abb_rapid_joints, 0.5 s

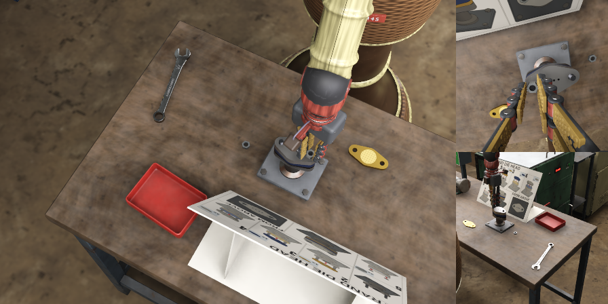R joints 12 25 40 88 1 27 -162, 562 -106 136, 0 1 -100, -50 -86 0, 18. Torso joints 375. Camera 1139 -167 1356, -41 -8 -91, -15 99 -2
MoveAbsJ [11.6,24.7,40.1,88.4,1.0,26.7,-162.3], vmax, fine, tool0;
g_MoveTo 17.5;
Set_torso [374.7];

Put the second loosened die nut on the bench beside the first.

MoveAbsJ [11.6,24.6,40.2,88.4,0.1,26.4,-96.4], vmax, fine, tool0;
g_MoveTo 23.6;
